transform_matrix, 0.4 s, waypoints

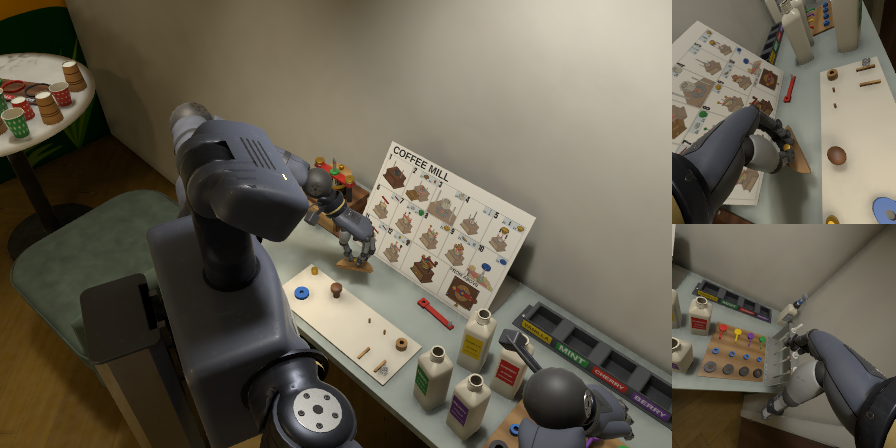R 440 -329 1140, 0 0 -100, 100 0 0, 96, tips 15 -12 123, 21 106 124, 4 106 125, -13 107 122, -28 104 102. L 398 315 893, -7 -8 -99, -77 64 0, 5, tips 15 -36 124, 24 -54 125, 6 -57 125, -11 -43 56, -22 -42 51. Base. Camera -23 -544 1939, 28 66 -70, 91 -41 -1
right matrix: 0.000 1.000 -0.001 0.440 1.000 0.000 0.001 -0.329 0.001 -0.001 -1.000 1.140; gripper: 0.096; thumb: 0.015 -0.012 0.123; index: 0.021 0.106 0.124; middle: 0.004 0.106 0.125; ring: -0.013 0.107 0.122; little: -0.028 0.104 0.102
left matrix: -0.636 -0.768 -0.066 0.398 -0.764 0.640 -0.085 0.315 0.107 -0.004 -0.994 0.893; gripper: 0.005; thumb: 0.015 -0.036 0.124; index: 0.024 -0.054 0.125; middle: 0.006 -0.057 0.125; ring: -0.011 -0.043 0.056; little: -0.022 -0.042 0.051
base: 0.000 0.000 0.000

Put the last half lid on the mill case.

right matrix: 0.000 1.000 -0.001 0.441 1.000 0.000 0.001 -0.329 0.001 -0.001 -1.000 1.140
left matrix: -0.256 -0.966 -0.026 0.387 -0.960 0.258 -0.108 0.356 0.111 -0.003 -0.994 0.919; gripper: 0.000; thumb: 0.016 -0.044 0.122; index: 0.022 -0.049 0.123; middle: 0.006 -0.052 0.123
